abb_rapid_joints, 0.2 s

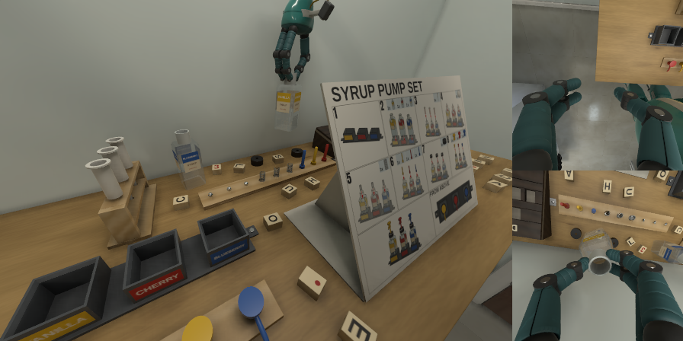R joints 95 61 -70 53 96 -96 -89, 598 -375 264, 0 5 -100, -21 98 4, 22, tips 0 -19 145, 12 20 146, -12 21 146. L joints 67 126 -41 122 -56 92 -66, 277 424 361, 0 0 -100, 0 -100 0, 47, tips 0 33 146, 12 -32 147, -12 -32 147. Torso joints 470. Base. Head -29 32. Camera 187 -42 283, 75 -41 -52, -48 -88 0
T_ROB_R: MoveAbsJ [94.8,61.3,-69.6,52.9,95.9,-96.1,-89.3], vmax, fine, tool0;
T_ROB_R: g_MoveTo 22.2;
T_ROB_R: Set_thumb [0.0,-18.7,144.9];
T_ROB_R: Set_index [11.5,19.7,146.3];
T_ROB_R: Set_middle [-11.5,21.5,145.9];
T_ROB_L: MoveAbsJ [67.4,126.4,-40.8,122.1,-56.2,91.9,-66.4], vmax, fine, tool0;
T_ROB_L: g_MoveTo 47.4;
T_ROB_L: Set_thumb [0.0,32.9,145.6];
T_ROB_L: Set_index [11.5,-31.6,146.7];
T_ROB_L: Set_middle [-11.5,-31.6,146.7];
Set_torso [470.2];
Set_base [0.0,0.0,0.0];
Set_head [-28.6,31.5];

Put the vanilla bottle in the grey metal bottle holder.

T_ROB_R: MoveAbsJ [94.8,61.4,-69.6,53.1,95.9,-96.0,-89.3], vmax, fine, tool0;
T_ROB_R: g_MoveTo 7.7;
T_ROB_R: Set_thumb [0.0,-4.7,139.9];
T_ROB_R: Set_index [11.5,6.8,141.3];
T_ROB_R: Set_middle [-11.5,8.9,142.0];
T_ROB_L: MoveAbsJ [67.5,126.5,-40.8,122.2,-56.2,91.9,-66.4], vmax, fine, tool0;
T_ROB_L: g_MoveTo 47.8;
T_ROB_L: Set_thumb [0.0,33.3,145.9];
T_ROB_L: Set_index [11.5,-32.0,146.8];
T_ROB_L: Set_middle [-11.5,-32.0,146.8];
Set_base [1.2,13.8,-0.1];
